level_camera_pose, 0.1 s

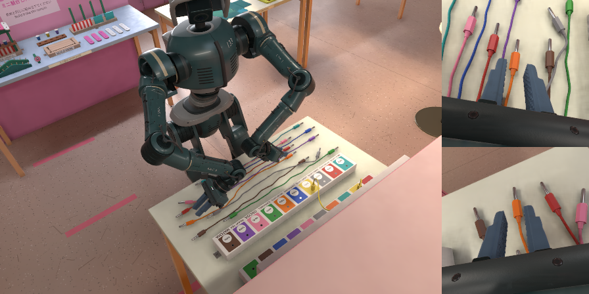R -182 1058 794, -72 62 -31, -39 0 92, 23. L 161 1063 1072, 64 62 46, 59 0 -81, 23. Base. Camera 1119, -6 68 73, 100 9 0
R454765449428562469461500592023 L540766518564562546559500419023 B500500500

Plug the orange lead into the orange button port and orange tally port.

R450769446428562470462500593023 L545770521
